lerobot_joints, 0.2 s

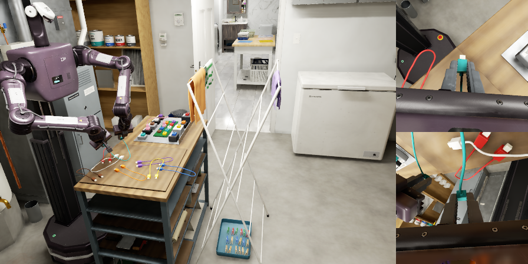R joints 53 36 -83 89 -63 20 -26, 343 -11 116, -43 62 -65, -44 -78 -45, 15. L joints 83 8 -132 79 -75 24 -62, 332 160 74, -51 31 -80, 61 79 -8, 15. Torso joints 875. Base. Camera 1390 -1127 848, -35 83 -43, 93 37 -4
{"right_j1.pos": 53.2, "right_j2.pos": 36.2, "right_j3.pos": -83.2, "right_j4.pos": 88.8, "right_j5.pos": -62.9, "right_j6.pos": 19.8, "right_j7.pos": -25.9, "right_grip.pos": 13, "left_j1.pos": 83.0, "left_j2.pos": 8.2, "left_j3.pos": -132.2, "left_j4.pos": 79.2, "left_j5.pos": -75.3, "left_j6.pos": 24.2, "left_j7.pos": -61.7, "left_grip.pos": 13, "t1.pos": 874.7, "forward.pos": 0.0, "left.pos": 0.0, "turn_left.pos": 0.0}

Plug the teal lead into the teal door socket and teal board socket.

{"right_j1.pos": 55.2, "right_j2.pos": 38.3, "right_j3.pos": -82.4, "right_j4.pos": 95.7, "right_j5.pos": -60.0, "right_j6.pos": 15.1, "right_j7.pos": -30.9, "right_grip.pos": 0, "left_j1.pos": 90.5, "left_j2.pos": 22.1, "left_j3.pos": -128.5, "left_j4.pos": 91.0, "left_j5.pos": -69.6, "left_j6.pos": 22.2, "left_j7.pos": -67.3, "left_grip.pos": 0, "t1.pos": 874.6, "forward.pos": 0.0, "left.pos": 0.0, "turn_left.pos": 0.0}
